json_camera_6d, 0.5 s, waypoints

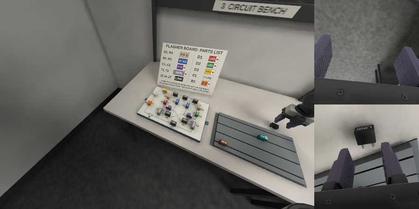R 684 96 567, 1 61 79, 75 52 -42, 42. L -564 126 268, 0 62 79, 43 -71 56, 94. Base. Head -25 52. Camera 552, 0 -62 -79
{"right": {"position": [0.684, 0.096, 0.567], "rotation": [0.665, -0.593, 0.454, 0.746, 0.520, -0.415], "gripper": 0.042}, "left": {"position": [-0.564, 0.126, 0.268], "rotation": [-0.905, -0.338, 0.260, 0.426, -0.712, 0.557], "gripper": 0.094}, "base": [0.000, 0.000, 0.000], "head": [-0.435, 0.906]}

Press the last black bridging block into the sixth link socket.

{"right": {"position": [0.684, 0.102, 0.574], "rotation": [0.665, -0.591, 0.457, 0.747, 0.519, -0.415], "gripper": 0.055}, "left": {"position": [-0.564, 0.126, 0.267], "rotation": [-0.905, -0.338, 0.260, 0.426, -0.712, 0.558], "gripper": 0.094}, "base": [0.000, 0.000, 0.000], "head": [-0.435, 0.906]}
